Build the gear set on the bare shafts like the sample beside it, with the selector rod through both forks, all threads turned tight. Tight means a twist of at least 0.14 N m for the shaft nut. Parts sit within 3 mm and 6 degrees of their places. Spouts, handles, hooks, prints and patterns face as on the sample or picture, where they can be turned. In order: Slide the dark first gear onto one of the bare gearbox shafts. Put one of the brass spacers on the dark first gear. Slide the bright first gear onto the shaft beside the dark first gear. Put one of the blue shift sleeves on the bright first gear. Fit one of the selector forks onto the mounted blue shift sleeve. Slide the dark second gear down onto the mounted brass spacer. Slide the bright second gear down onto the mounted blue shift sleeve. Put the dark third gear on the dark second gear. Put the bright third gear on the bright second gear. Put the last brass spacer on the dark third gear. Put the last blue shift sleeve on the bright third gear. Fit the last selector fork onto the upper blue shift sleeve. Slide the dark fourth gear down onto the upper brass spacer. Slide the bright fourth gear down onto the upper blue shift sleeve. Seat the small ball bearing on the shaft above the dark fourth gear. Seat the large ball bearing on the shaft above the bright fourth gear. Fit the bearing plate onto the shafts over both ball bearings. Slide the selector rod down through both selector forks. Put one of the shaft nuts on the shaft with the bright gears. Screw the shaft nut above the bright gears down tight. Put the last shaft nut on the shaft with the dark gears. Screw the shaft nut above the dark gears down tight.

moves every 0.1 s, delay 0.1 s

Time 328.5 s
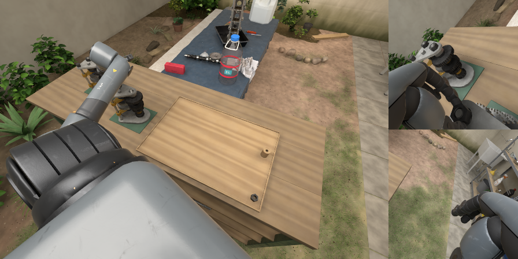C554 R642598246499600500568501573096t517487622i529606623m506607625r482607621e585501163 L408627410499600501546501411011t517474623i525438624m506455564r487458557e409595298 E543554

L499500503500554499500
L500500503500552499500
L500500502500551499500
L501500502500551499500
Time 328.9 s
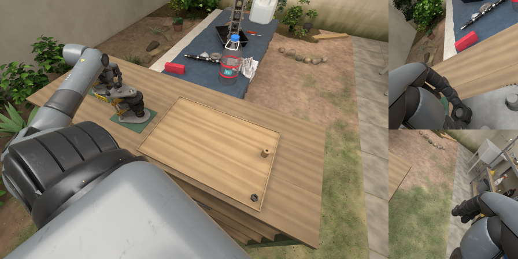C554 R642598246499600500568501573096t517487622i529606623m506607625r482607621e585501163 L408627412500600500477500403011t517474623i525438624m506455564r486457557e404587299 E543554

L502500502500549499500
L502500501501542498500
L501499501500531499500t501490498i499509497
L501499500500519500500t500498500i500502500
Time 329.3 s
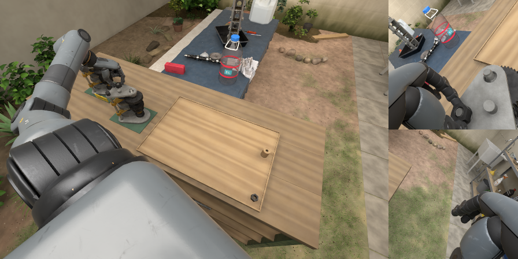C554 R642598246499600500568501573096t517487622i529606623m506607625r482607621e585501163 L409627412501600501419501441011t517473623i525437625m506455564r486457557e409578315 E543554

Lt500501500i500499500
L499500500500495500500t500501500i500499500
L498500500499482500500t500502500i500498500
L497501498499465500500t500502500i500498500
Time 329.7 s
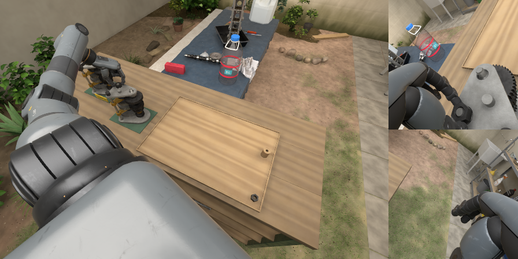C554 R642598246499600499568501573096t517487622i529606623m506607625r482607621e585501163 L409627412501600501412501452013t517475624i525435625m506455564r486457557e412576319 E543554

L496501498500453501500t500504500i500497500e478523452
L497500497501449501500t500502500e489528457
L498500497501447500500i500498500
L499500498501448500500i500498500m500500501r500500501e506524479
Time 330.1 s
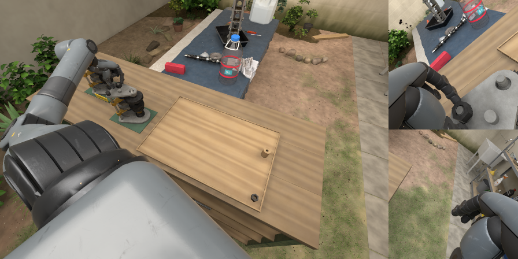C554 R642598246499600500568501573096t517487622i529606623m506607625r482607621e585501164 L408627412500600500467500405018t517478624i525431625m506455564r486457557e405587300 E543554

L500500498501448501500m500501505r500501505
L501500498501447501500m500502507
L502500498500447501500t500497500i500503500m500501510r500502509
L502500498500455501500t499494500i499506500
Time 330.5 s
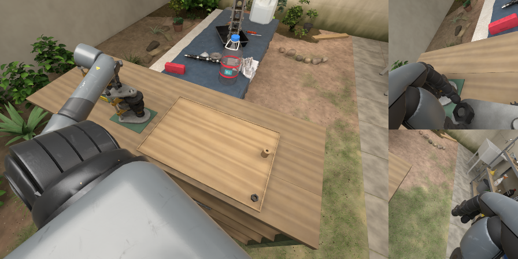C554 R642598246499600500568501573096t517487622i529606623m506607625r482607621e585501163 L407627410500600501537501407018t517478624i526430625m506456568r487458560e410595297 E543554

L501500499500466502500t500499500
L501501500499478501500i500506500m500500501
L501501500499489501500t502495499i500503499
L500501500499501501500t501489498i499507498m500500497r500500498
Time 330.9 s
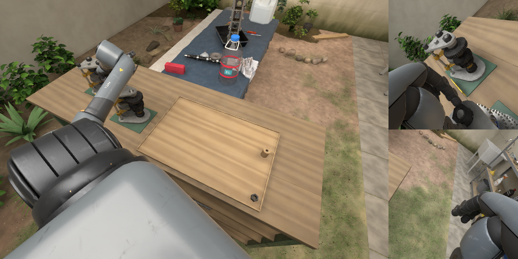C554 R642598246499600500568501573096t517487622i529606623m506607625r482607621e585501163 L408627410499600502579502439015t516477624i525436625m506456575r487460567e418599305 E543554

L499500501500514500500t501484496i499511495r500500497
L498500502500532499500t502483496i499512495m500500497
L498500503499547499500t502482496i499513496m500500497r500500497e474486479
L499500503500553500500t503483496m500500497r500500497
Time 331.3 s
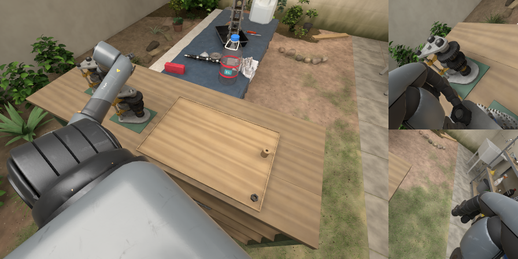C554 R642598246499600500568501573096t517487622i529606623m506607625r482607621e585501163 L408627410499600501563502423011t516475623i525438624m506456572r487460564e414598301 E543554

L499500503500555500500i499513496m500500497r500500497
L499500503500553499500t503484496i499514495m500500497r500500497
L500500503500550499500
L500500503500552499500m500500497r500499497
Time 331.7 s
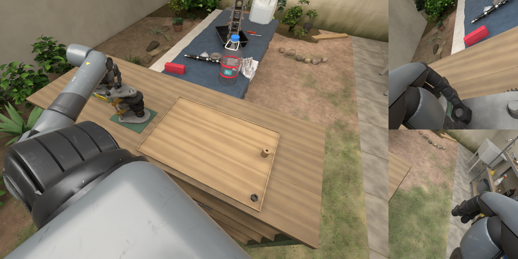C554 R642598246499600500568501573096t517487622i529606623m506607625r482607621e585501164 L408627411500600501489501401010t516474623i525438625m506456568r487460561e405589298 E543554

L501500502500553499500
L502500502500547499500t502485496i499514495m500500497r500499498
L502500501500537499500t502486496i499513495
L501499501500526499500t501493499i500506498m500500499
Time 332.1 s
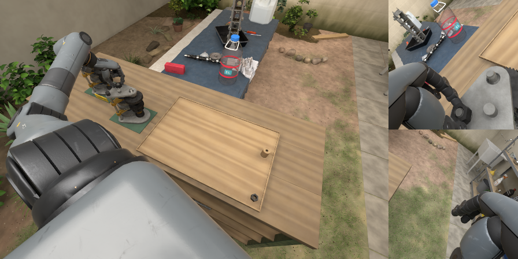C554 R642598246499600500568501573096t517487622i529606623m506607625r482607621e585501163 L409627412501600500424501435010t516473623i525437625m506456565r487459558e408579313 E543554

L500499500500515500500t500501500i500500501m500500502r500500501
L499499500500502500500i500499500m500500502
L499500500500490500500t500502500i500499500
L498501499500475500500t500502500i500498499
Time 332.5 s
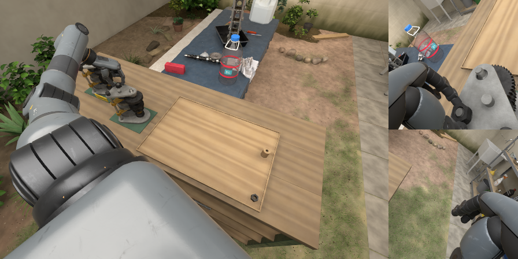C554 R642598246499600499568501573096t517487622i529606623m506607625r482607621e585501163 L409627412501600500411501455013t517475624i525435625m506456566r487458558e413575321 E543554

L496501498500459501500t500503500i500497500
L496500497500451501500t500504500i500495500m500500504r500501503e484527454
L498500497501448500500t500503500i500495500m500500506r500501505e496531462
L499500498501448500500t500501500m500500506r500501506
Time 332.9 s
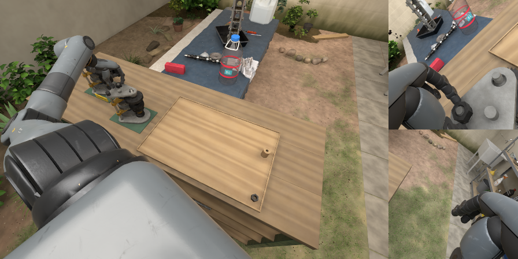C554 R642598246499600500568501573096t517487622i529606623m506607625r482607621e585501164 L408627412500600500448500415017t516478624i525431625m506456567r487459559e405583305 E543554

L500500499501449501500t500499500i500499500m500500505r500500505
L500500498501448501500r500500503
L500500498501447501500i500501500r500500502
L501501498500450501500
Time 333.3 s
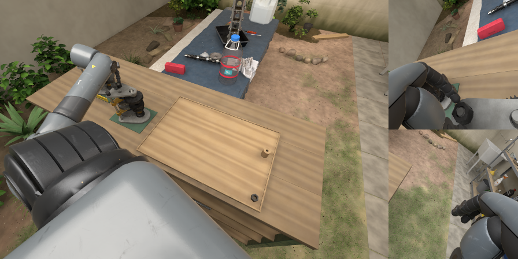C554 R642598246499600499568501573096t517487622i529606623m506607625r482607621e585501163 L408627410500600501525501403019t516478624i526429625m506456574r487459566e408593297 E543554

L502501498500458501500
L501500499500470501500
L501500499499483501500
L500500499499492501500t501499500
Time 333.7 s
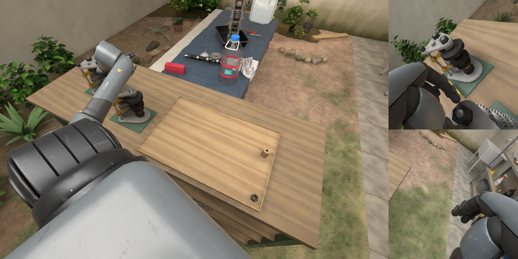C554 R642598246499600499568501573096t517487622i529606623m506607625r482607621e585501163 L408627410499600502577502436019t516478624i526429625m506456574r487460567e417599304 E543554

L500500500
L500500500499499500500
hold
hold
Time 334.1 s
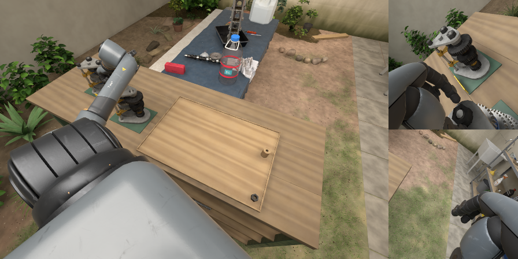C554 R642598246499600500568501573096t517487622i529606623m506607625r482607621e585501163 L408627409499600501582502442019t517478624i526429625m506456574r487460567e419599306 E543554

hold
L500500500500496500500
L500500500501492500500t500497500i500503500
L501501500t500499500i499508500
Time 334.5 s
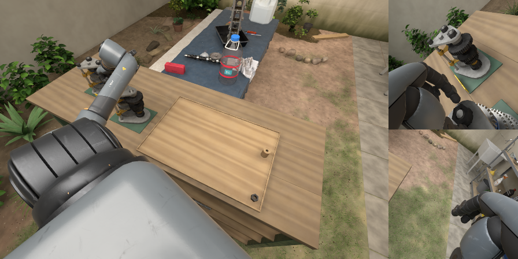C554 R642598246499600500568501573096t517487622i529606623m506607625r482607621e585501163 L408627409499600501583502444019t517478624i526429625m506456574r487460567e419599306 E543554

Lt500499500i499505500
L500500500t501488497i499509497m500500499r500500499
Lt503473492i499520491m500500497r500500497
Lt505460483i498532482
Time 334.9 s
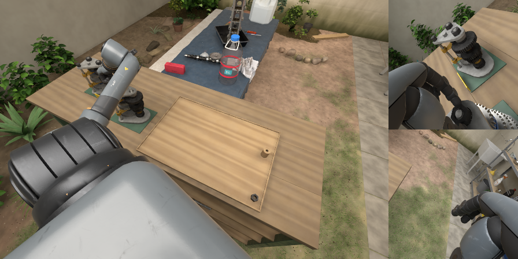C554 R642598246499600500568501573096t517487622i529606623m506607625r482607621e585501163 L408627409499600502586502448012t517475623i525438624m506456574r487460566e420600307 E543554

Lt506459481i497533481m500500497r500500497
Lt507457480i497535480m500500497r500500497
Lt510458480m500500497r500500497
Li497535479m500500497r500500497
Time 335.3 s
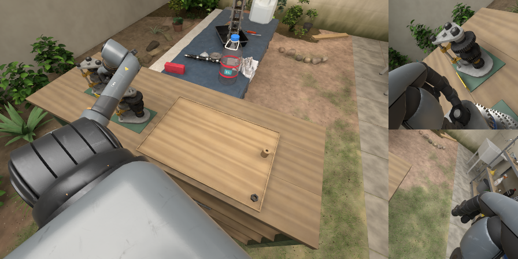C554 R642598245499600499568501573096t517487622i529606623m506607625r482607621e585501163 L408627409499600502586502448007t511472622i525439623m506456570r487460563e420600307 E543554

Lt514459480m500500497r500500497
L497499498
Lm500500497r500499498
R499500500
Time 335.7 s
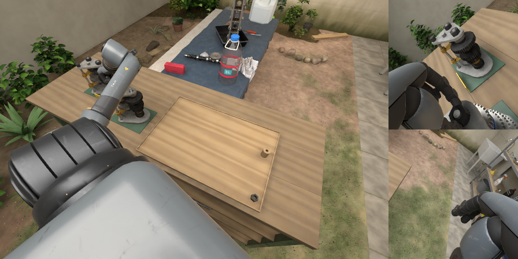C554 R642598245499600499568501573096t517487622i529606623m506607625r482607621e585501163 L408627410499600502586502448007t510471622i525439623m506456567r487460559e420600307 E543554

L497499499499507500500
R499499499 L497499499499516500500t515459480m500499498r500499499
L496499499500519500500
L497499500500519500500
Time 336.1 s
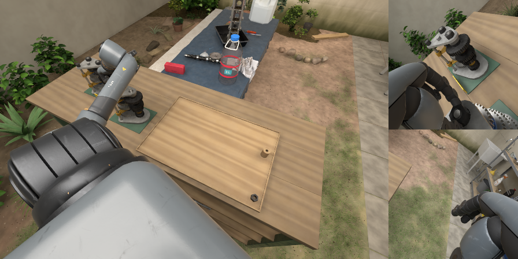C554 R642598246499600499568501573096t517487622i529606623m506607625r482607621e585501163 L408627410499600501579502439008t512472622i525439623m506456564r487458558e418599305 E543554

R499499499 L498499501500520500500
L498499501500520500500
L497499501501519500500
L497499501501519500500
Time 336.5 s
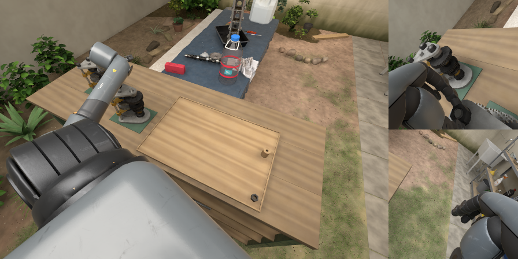C554 R642598246499600500568501573096t517487622i529606623m506607625r482607621e585501163 L408627410499600501554501416009t515473623i525439623m506455563r487458557e413598299 E543554

L498499501500520500500
L498499501500520500500
L498499501500519499500
L498499501500520499500e489489497
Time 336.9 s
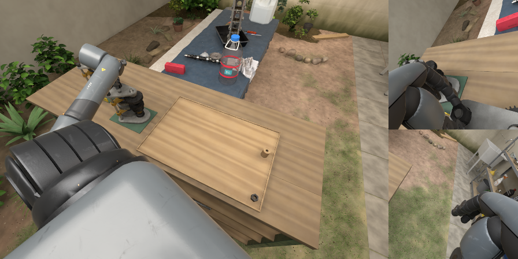C554 R642598246499600500568501573096t517487622i529606623m506607625r482607621e585501163 L408627411499600501531501405009t516473623i525439623m506455563r487458557e410595297 E543554

R500500500 L499499502501520500500
L499499502501520500500
L499499502500520500500
L500499502500519500500
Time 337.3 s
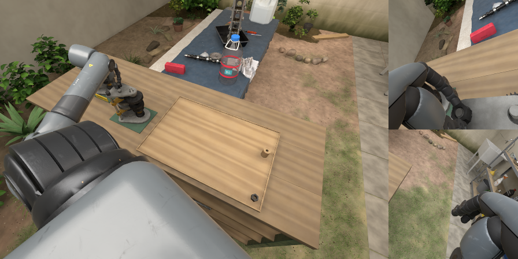C554 R642598246499600500568501573096t517487622i529606623m506607625r482607621e585501164 L408627411500600501502501400010t518473623i525438623m506455563r487458557e406591297 E543554

L500499501501514500500
L500499501501510500500
L500500500500500500500
hold
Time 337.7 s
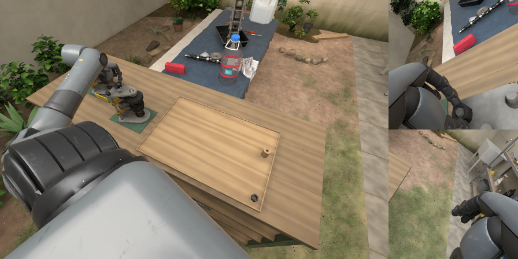C554 R642598246499600500568501573096t517487622i529606623m506607625r482607621e585501163 L408627411500600502481502402010t521473623i525438623m506455563r487458557e405588298 E543554

hold
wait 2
L500500500500501500500t504457479r500499499
L501499501500504500500
L501499501500508499500
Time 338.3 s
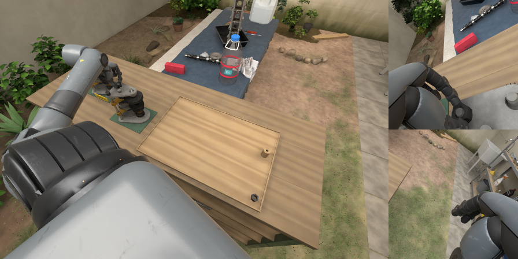C554 R642598246499600500568501573096t517487622i529606623m506607625r482607621e585501163 L408627411500600501484501401010t520473623i525438623m506455563r486458557e405589298 E543554

L501498501501510499500
L501498501501510500500
L501499501500510500500
L501499501500510500500
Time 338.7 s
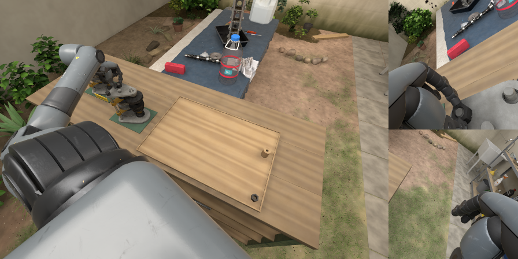C554 R642598246499600500568501573096t517487622i529606623m506607625r482607621e585501163 L409627411501600502472502404010t519473623i525438623m506455563r486457556e405587299 E543554

L501499501500510500500
L502499501500509500500
L500500500500498500500
hold
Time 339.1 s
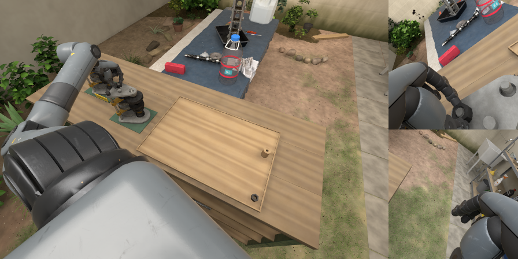C554 R642598246499600500568501573096t517487622i529606623m506607625r482607621e585501163 L409627412501600501460501408010t521474623i525438623m506455563r486457556e405586301 E543554

Lt501456478
hold
hold
Lt501468487i498526487
L500499500t500490498i499508498
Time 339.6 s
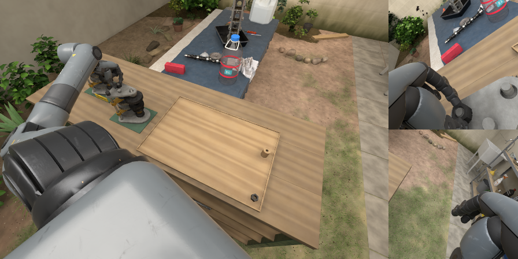C554 R642598246499600500568501573096t517487622i529606623m506607625r482607621e585501164 L408627412501600501465501406010t519473623i525438624m506455563r486457556e405586301 E543554

L500498500t500501500i500499500
Lt500501500i500499500
L501498500t500501500i500499500
L500496500
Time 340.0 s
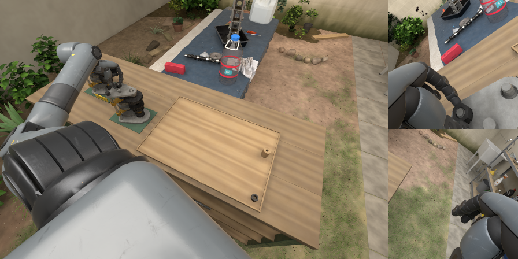C554 R642598246499600499568501573096t517487622i529606623m506607625r482607621e585501163 L408627412501600501464501407014t520476624i525436624m506455563r486457556e405586300 E543554

L500488500t500504499i500496500m500500501r500500501
L503480500t499507499i501491500m500501505r500501505
L518478499500501500500t498505500m500502507
L534482498500502500500t498502500i501496500m500501508r500501505
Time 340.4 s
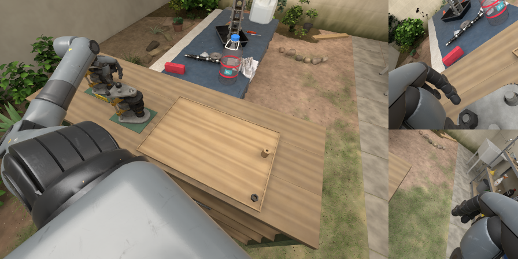C554 R642598246499600499568501573096t517487622i529606623m506607625r482607621e585501163 L410620412501600501464502407022t519481623i526430624m506456566r487458559e404585301 E543554

L546492495500504500500i500499501m500500506r500501505
L552500492500507500500t499499500m500499504
L553504490500508500500t499499500r500501504
L553506487500508499500m500500502
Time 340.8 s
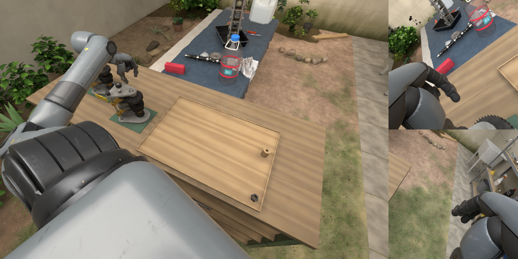C554 R642598246499600499568501573096t517487622i529606623m506607625r482607621e585501163 L430617409500600502457502410023t517482623i526427625m506456574r487459565e404586300 E543554

L552508484500508499500m500500501
L551508483500508500500
L550509481499508500500
L549510479499507499500
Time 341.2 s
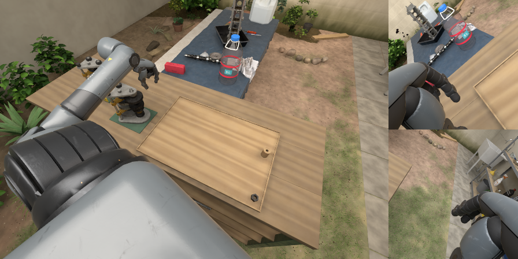C554 R642598246499600499568501573096t517487622i529606623m506607625r482607621e585501163 L454621402500600502446501416023t517481623i526427625m506456575r487459567e407590300 E543554

L549510478500507499500
L547510477500508499500e504505500
L546511474500508500500
L546511472500508500500
